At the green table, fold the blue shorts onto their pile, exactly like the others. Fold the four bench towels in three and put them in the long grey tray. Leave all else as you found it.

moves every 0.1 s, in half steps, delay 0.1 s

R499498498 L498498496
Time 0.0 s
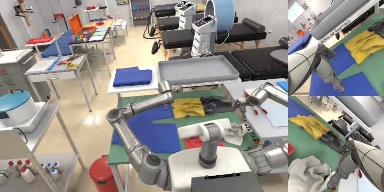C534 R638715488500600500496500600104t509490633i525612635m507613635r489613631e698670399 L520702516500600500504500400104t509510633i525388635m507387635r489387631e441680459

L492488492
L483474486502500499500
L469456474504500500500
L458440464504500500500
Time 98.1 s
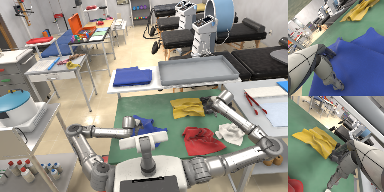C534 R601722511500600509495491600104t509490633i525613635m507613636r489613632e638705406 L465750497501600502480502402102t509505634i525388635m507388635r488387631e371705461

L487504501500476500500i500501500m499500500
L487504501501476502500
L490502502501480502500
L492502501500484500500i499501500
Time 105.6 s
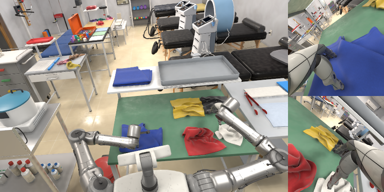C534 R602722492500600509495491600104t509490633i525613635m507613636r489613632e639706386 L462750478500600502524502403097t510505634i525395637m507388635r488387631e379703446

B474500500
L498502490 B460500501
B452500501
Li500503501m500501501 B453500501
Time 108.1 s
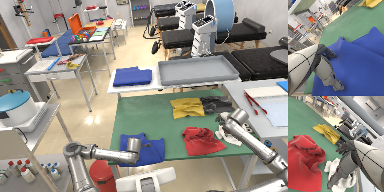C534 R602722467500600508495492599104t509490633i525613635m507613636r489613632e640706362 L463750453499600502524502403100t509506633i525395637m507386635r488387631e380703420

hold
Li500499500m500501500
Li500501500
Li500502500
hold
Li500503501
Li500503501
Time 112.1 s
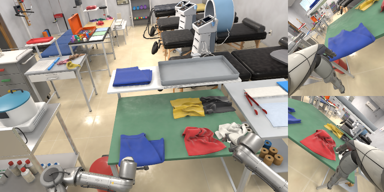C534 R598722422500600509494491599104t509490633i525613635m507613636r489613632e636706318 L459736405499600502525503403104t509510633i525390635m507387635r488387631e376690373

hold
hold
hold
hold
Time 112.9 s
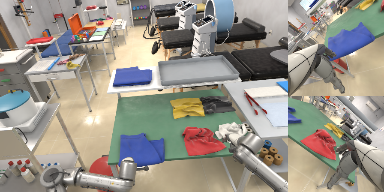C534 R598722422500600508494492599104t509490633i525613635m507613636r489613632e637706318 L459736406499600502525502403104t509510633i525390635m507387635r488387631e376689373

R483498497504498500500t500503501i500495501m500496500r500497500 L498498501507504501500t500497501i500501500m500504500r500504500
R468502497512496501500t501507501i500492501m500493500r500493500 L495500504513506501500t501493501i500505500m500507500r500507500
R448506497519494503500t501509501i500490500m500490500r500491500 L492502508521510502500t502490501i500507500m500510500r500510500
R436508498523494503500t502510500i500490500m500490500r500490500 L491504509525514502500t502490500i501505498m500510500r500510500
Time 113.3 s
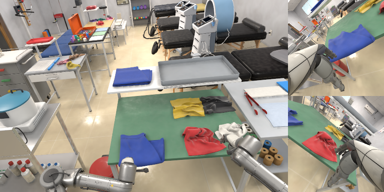C534 R592723423498599516491484598091t510497634i525603636m507605636r489606632e637709317 L459736408499599511520511403091t510503634i524397637m507395635r488394631e375691373

R427510498526494504500t501509500i500490500m500490500r500490500 L489506509528514503500t502491499m500510500r500510500
R424514497526492504500t501509500i500490500m500490500r500490500 L489508509529514502500t501491500i500504499m500510500r500510500
R421516496526492504500t501509500i500497500m500495500r500491500 L488508508530516504500t501496500i500505500m500505500r500505500
R421518494524492505500t500502500i500497500m500495500r500496500 L486510508530516504500t501495500i500506500m500505500r500505500
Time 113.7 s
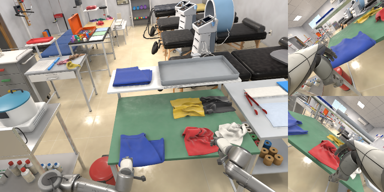C534 R576726423495594534487466593068t512509634i525592636m507593636r489593632e635721319 L456737411498595531509531406071t512492634i525403635m507407635r489406631e370696370

R418518493526492504500t500502500i500498500m500496500r500497500 L485512507529516502500i500505500m500504500
R418520493526492504500t500499500i500501500m500500499 L485512507529514502500t500501500i500501500m500501500e470530481
R414522490527492506500t500508499i500497499m500499499 L483512506530514500500t500494500i500505500m500502500r500501500e467532475
R413524491529492507500t500499500i500499500m500499500e473558514 L483514506530512498500t500499500i500502500m500501500e465540472
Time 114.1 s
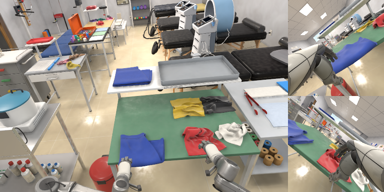C534 R559730423490586551484448584064t512511634i525591636m507591635r489590632e629739324 L454740414501586551498551414065t512489634i525408635m506409635r489409631e364703366

R410528490529492507500t500501500e434620519 L477518503531512497500t500497500i500502500e464544468
R407532489529490507500 L476524504531510497500t500501500e465544465
R405534492530490508500 L476524504531510495500
R404536490530492508500 L475524502531512495500
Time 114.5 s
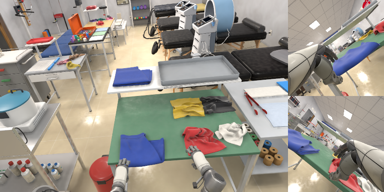C534 R539735421482572567482430570062t512512634i525590636m507590635r489590632e613764327 L450743415507572569493569428061t512488634i525410635m506410635r489409631e357712359

R404540490530492508500 L475524502531512497500
R404540490530492508500 L474526505531512497500
R407542493530492508500 L477524508532510494500e480530470
R408542495531492510500 L480522509532510492500e488526477
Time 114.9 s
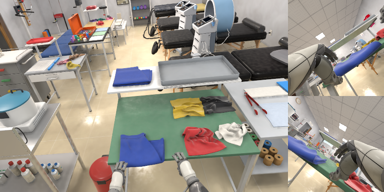C534 R519742420475554580484416552062t512512634i525590636m507590635r489590632e589787320 L445747417515554583490584447062t512488634i525410635m506410635r489409631e351719351

R410544501531492510500 L484522509530510493500e493526484
R414542503529492511500 L484520509530510493500e497526488
R430538505524492509500 L488516508524508494500
R450528505518494505500 L492510506518506496500
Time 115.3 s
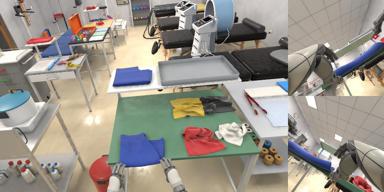C534 R501749421468535588488406533062t512512634i525590636m507590635r489590632e559801306 L442751419523535591492594466062t512488634i525410635m506410635r489409631e350724348

R475518502 L497504503
hold
R502502499501498502500
hold
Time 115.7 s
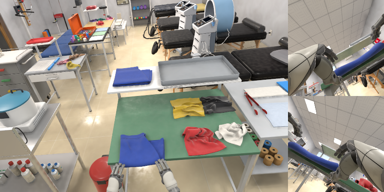C534 R497751421466531589489405528062t512512634i525590636m507590635r489590632e550803303 L441752420525531592492595470062t512488634i525410635m506410635r489409631e350725348

hold
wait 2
R504498498 L504498498
hold
L504498498
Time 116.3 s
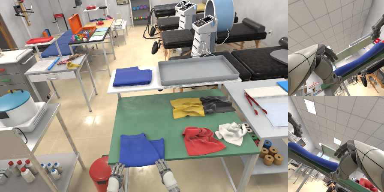C534 R497752421466530589489405528062t512512634i525590636m507590635r489590632e550803303 L442752420525531592492595470062t512488634i525410635m506410635r489409631e350725348

hold
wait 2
R498500505 L502498505
R495500513 L504498514
R492498521 L506498524
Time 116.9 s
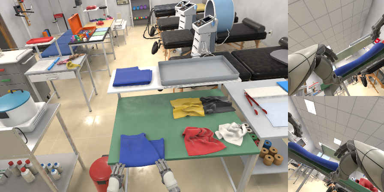C534 R497752422466530589489405528062t512512634i525590636m507590635r489590632e549803304 L442752421524531592492595470062t512488634i525410635m506410635r489409631e351726349

R490498526 L508498527
R489498529 L509498529
R489500529 L507498530e514498518
R489498529 L508498532e514498518
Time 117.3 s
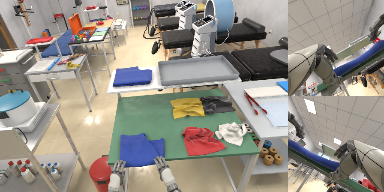C534 R495752428465530589489405528062t512512634i525590636m507590635r489590632e546802309 L443752427524531592492595470062t512488634i525410635m506410635r489409631e353726352

R488498527 L509498529e514496518
R490498522 L508498523
R493500514 L505498515
R497498508 L501498508
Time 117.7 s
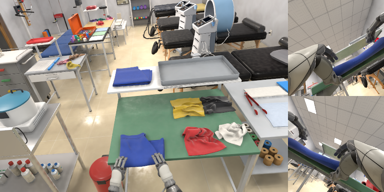C534 R492752434466531589489405528062t512512634i525590636m507590635r489590632e542801313 L445752433525531592492595470062t512488634i525410635m506410635r489409631e355725354

hold
hold
hold
Rt500503500i500497500m500497500r500497500 Lt501497500i500504500m500503500r500504500
Rt501504500i500496500m500495500r500495500 Lt501495500i500505500m500505500r500505500
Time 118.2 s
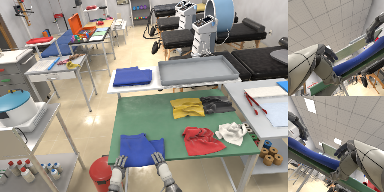C534 R492752435466531589489405528061t512512634i525590636m507590635r489590632e542801314 L444752434524531592492595470061t512488634i525410635m506411635r489410631e355725354

Rt501504500i500495500m500495500r500495500 Li500505500m500505500r500505500
Rt501504500i500495500m500495500r500495500 Lt501496500i500505500m500505500r500505500
Rt501504500i500495500m500495500r500494500 Lt501496500i500505500m500505500r500505500
Rt501504500i500494500m500495500r500494500 Li500505500m500505500r500505500
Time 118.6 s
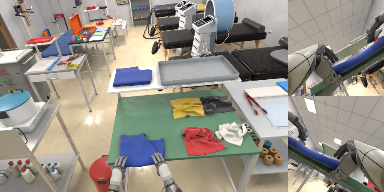C534 R492752435466531589489405528050t513517634i525584636m506583635r489583632e542801314 L444752434524531592492595470049t513483634i525417635m506417635r489417631e355725354

Rt501504500i500494500m500495500r500494499 Lt501496500i500505500m500505500r500505500
Rt501504500i500494500m500495500r500494499 Lt501496500i500505500m500505500r500505500
Rt501504500i500494500m500495500r500495500 Lt501496500i500505500m500505500r500505500
Rt501504500i500494500m500495500r500496500 Lt501496500i500505500m500505500r500505500
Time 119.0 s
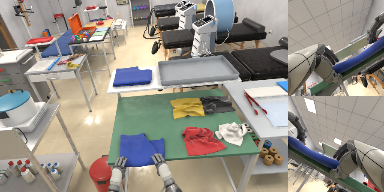C534 R492752435466531589489405528038t514522634i525576636m506576635r489575631e542801314 L444752434524531592492595470038t514478634i525424635m506424635r489423631e355725354

Rt501505500i500494500m500495500r500495500 Lt501496500i500505500m500505500r500505500
Rt501505500i500493500m500495500r500495500 Lt501496500i500505500m500505500r500505500
Rt501505500i500493500m500495500r500495500 Lt501496500i500505500m500505500r500505500
Rt501505500i500493500m500495500r500495500 Lt501496500i500505500m500505500r500505500
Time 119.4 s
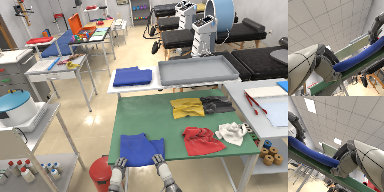C534 R492752435466531589489405528025t515528634i525568636m506570635r489569631e542801314 L444752434524531592492595470028t515474634i525430635m506430635r489430631e355725354

Rt501505500i500493499m500495500r500495500 Lt501496500i500505500m500505500r500505500
Rt501505500i500493499m500495500r500495500 Lt501495500i500505500m500505500r500505500
Rt501505500i500494500m500495500r500495500 Lt501495500i500505500m500506500r500505500
Rt501505500i500495500m500495500r500495500 Lt501495500i500506500m500506500r500505500
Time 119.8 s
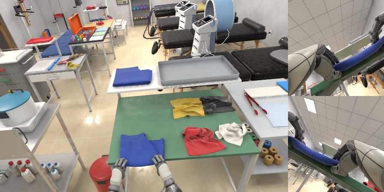C534 R492752435466531589489405528012t516533634i525560636m506563636r489563632e542801314 L444752434524531592492595470018t515470634i525436636m506436636r489436632e355725354

Rt501506500i500494499m500495500r500494500 Lt501494500i500506500m500507499r500506500
Rt501506500i499493499m500494500r500494500 Lt501494500i500507500m500508499r500506500
Ri499493498m500494499r500493499 L502498499t501493500i500507499m500507499r500506500
Rt501503499i499497499m500493499r500493499 Lt501495500i499508498m500508499r500506499
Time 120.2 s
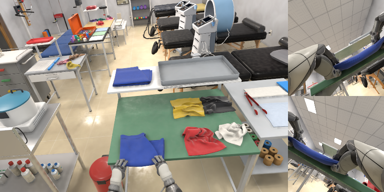C534 R492752435466530589489405528007t516535636i526557636m507558637r489558632e542801314 L444752434525531592492595470010t516467635i526442637m507441637r489442632e355725354

Rt501507499i499496499m500497499r500494499 Lt501489498i498507498m500505498r500506499
Rt503521494i497489496m499494497 Lt503474491i496515494m499509495
Rt504534486i495482492m499491494 Lt505461484i494522490m499513493
Rt506543480i494476489m499487493 Lt506458481i494524489m499514493
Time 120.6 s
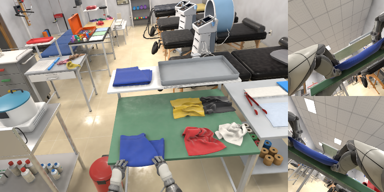C534 R492752435466530589489405528005t516536636i525557636m506557637r488555633e542801314 L444752434525531592492595470005t516465635i526444636m507444637r489446632e355725354

Rt505541481 Lt505459481
Rt505540481i498474488m499487493 L503500501500500500500t505459481m496514493r500507496
Rt505541480r500492496 Lt506458481i494524489
Rt505541480 Lt506458481
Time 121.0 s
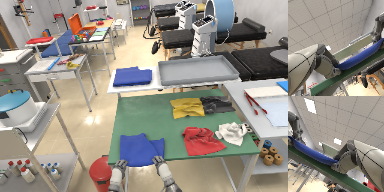C534 R492752435465530589489405528003t516538635i524557636m505557637r488555633e542801314 L445751434525531592492595470004t516465635i525445636m510445637r488447632e355725354

Rt505541480 Lt506458481r501505498
Rt505541480 Lt506458481m496514493
R502500499t505541480m501486493 Lt506458480
R502490499496500500500t505541480 L500492500498500501500t506458480
R502478499494500501500t505541480 L500480500494500501500t506458480
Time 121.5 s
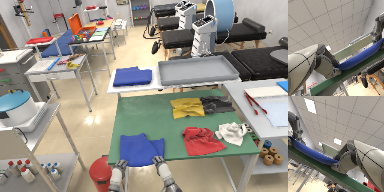C534 R492751435465531589489405529003t516537635i524556636m510557636r488553632e544801315 L444751434525531592492595470004t516465635i525446636m510445637r489447632e355725354

R501462502489500500500t506541480i495475488r501494497e565482557 L502464504489500500500t506458480
R501450506487500499500t506542480e580468581 L501450508484500498500t506458481
R502448514481500497500t506542480 L502446514482500499500t506458481
R502450523479500498500t506542480 L500448524480500500500t506458481
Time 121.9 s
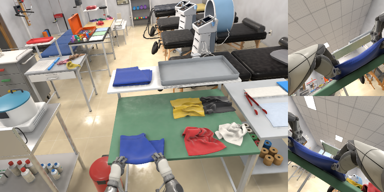C534 R492743437466540585489408538003t516537635i525556636m510557636r488552631e558795330 L445743436525541588493591460004t516465635i525446636m510445637r489448631e353717354

R499450531479500498500t506542480 L499450531479500498500t506458481e498446505
R498450536479500498500t506542480 L498450536479500498500t506458481e501442508
R500450535479500498500t506542480 L498450536482500499500t506457481
R499452533481500497500t506542480 L498452534483500501500t506457481m496514492
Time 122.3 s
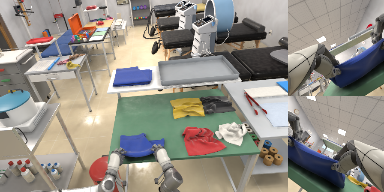C534 R491733444466553578488416552003t516537635i525556636m510557636r488552631e565783349 L444733443526553581493584447004t516465635i525446636m509445637r489448631e353706355

R499452531484502498500t506542480 L499452531485500500500t506457480
R500452530486502498500t506542480 L499452531487500499500t506457480m497515492
R501452532487500499500t506542480 L499452531487498499500t506457480e513454510
R499452533487500499500t506542480 L499454533487498499500t506457480r500504498e510452509
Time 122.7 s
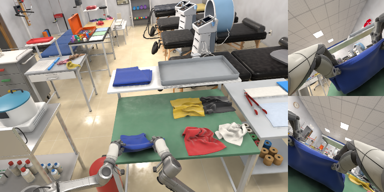C534 R491724451467562571487422561003t516537635i525556636m510556636r488552631e565772363 L444724451526562574494578438004t516465635i525446636m505445637r489449631e354696355

R499454533487500499500t506542480 L499454533487500499500t506457480e512456508
R499456533487500499500t506542480 L498456534487500499500t506457480e515460509
R501462528490500498500t506542480 L500462529489500500500t506457480e515466509
R502472519493500499500t506542480 L500472520493500499500t506457480e515476509
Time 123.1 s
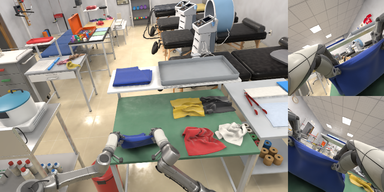C534 R490716458467568565486428568003t516537635i525556636m510556636r488552631e563761372 L443716458526569568494571430004t516465635i525446636m504445637r489450631e356687357

R501484508t506542480 L500484509496500500500t506457480e509488505
Rt506542480 Lt506457480
R502496499500500500500t506542480 L501496497t506457480
Rt506542480 Lt506457480
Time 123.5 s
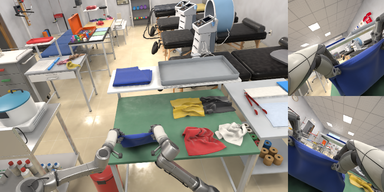C534 R490714460467570564487430570003t516537635i525556636m510556636r488552631e563758374 L443715459526570566494570429004t516465635i525446636m504445637r489450631e357685357

Rt506542480 Lt506457480
Rt506542480 Lt506457480
R501496497t506542480 L501494497t506457480
R501492497t506542480e502492499 L501490497t506457480e502496504
R501484497t506542480e502484499 L501484497t506457480e502490504
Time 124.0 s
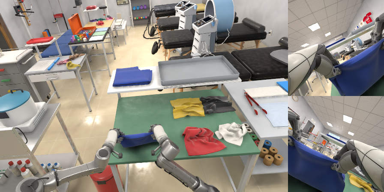C534 R490714460467570564487430570003t516537635i525556636m510556636r488552631e563758374 L443714459526570567494570429004t516465635i525446636m504445637r489450631e357685357

R503476497t506542480e502478499 L501478497t506457480e502482505
R503472497t506542480e500474500 L501472497t506457480e503476503
R501466497t506542480e500466500 L501464497t506457480e503470503
R501458497t506542480e500460500 L501458497t506457480e502464504
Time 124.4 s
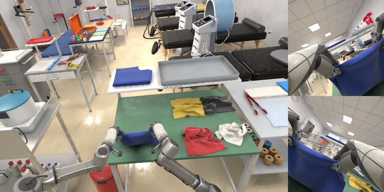C534 R490708460467570564487430570003t516537635i525556636m510556636r488552631e563752374 L443709459526570567494570429004t516465635i525446636m504445637r489450631e357679357

R501452497t506542480e498454501 L501452497t506457480e503458503
R501448497t506542480e499452503 L501446497t506457480e503456503
R501444497t506542480e498450505 L501444497t506457480e503454503
R503448497t506542480e499452503 L501448497t506457480e503456503
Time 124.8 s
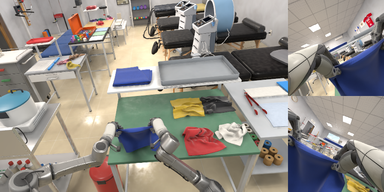C534 R490698460467570564487430570003t516537635i525556636m510556636r488552631e563742375 L443698459526570567494570429004t516465635i525446636m504445637r489450631e357669357

R501452497t506542480e498454501 L501452497t506457480e503458503
R501450497t506542480e499454503 L501450497t506457480e503458503
R501454497t506542480e498458501 L501456497t506457480e504462505
R503456497t506542480e500458500 L503456497t506457480e504462505
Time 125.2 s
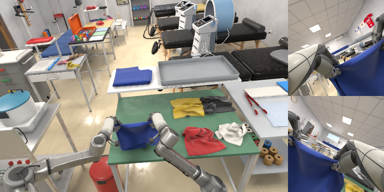C534 R490688460467570564487430570003t516537635i525556636m510556636r488552631e563732375 L443688459526570567494570429004t516465635i525446636m504445637r489450630e357660356

R501458497t506542480e499460498 L503458497t506457480e504462505
R501456497t506542480e500458500 L501456497t506457480e504462505
R501454497t506542480e498456501 L501454497t506457480e503460503
R503454497t506542480e500456500 L501454497t506457480e503460503
